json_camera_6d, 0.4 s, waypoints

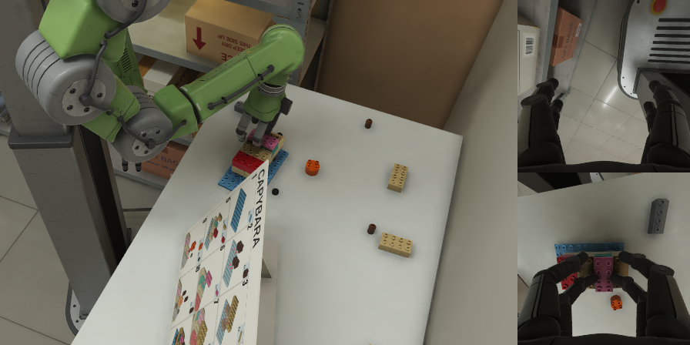R -5 -89 1245, -18 54 82, 47 -69 56, 43, tips 18 -30 147, 18 29 146, -18 17 144, -18 -18 144. L -368 -78 1667, -15 51 85, 7 86 -50, 126, tips 18 74 147, 18 -74 147, -18 -74 147, -18 74 147. Base. Camera 1815, 6 -61 -79
{"right": {"position": [-0.005, -0.089, 1.245], "rotation": [-0.862, -0.490, 0.128, 0.472, -0.685, 0.555], "gripper": 0.043, "thumb": [0.018, -0.030, 0.147], "index": [0.018, 0.029, 0.146], "middle": [-0.018, 0.017, 0.144], "ring": [-0.018, -0.018, 0.144]}, "left": {"position": [-0.368, -0.078, 1.667], "rotation": [0.987, 0.014, 0.162, 0.070, 0.862, -0.502], "gripper": 0.126, "thumb": [0.018, 0.074, 0.147], "index": [0.018, -0.074, 0.147], "middle": [-0.018, -0.074, 0.147], "ring": [-0.018, 0.074, 0.147]}, "base": [0.000, 0.000, 0.000]}

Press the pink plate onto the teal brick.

{"right": {"position": [-0.010, -0.078, 1.255], "rotation": [-0.863, -0.489, 0.129, 0.471, -0.685, 0.556], "gripper": 0.043, "thumb": [0.018, -0.030, 0.146], "index": [0.018, 0.029, 0.146], "middle": [-0.018, 0.003, 0.139], "ring": [-0.018, -0.003, 0.138]}, "left": {"position": [-0.368, -0.078, 1.668], "rotation": [0.987, 0.015, 0.163, 0.070, 0.862, -0.502], "gripper": 0.126, "thumb": [0.018, 0.074, 0.147], "index": [0.018, -0.074, 0.147], "middle": [-0.018, -0.074, 0.147], "ring": [-0.018, 0.074, 0.147]}, "base": [0.000, 0.000, 0.000]}
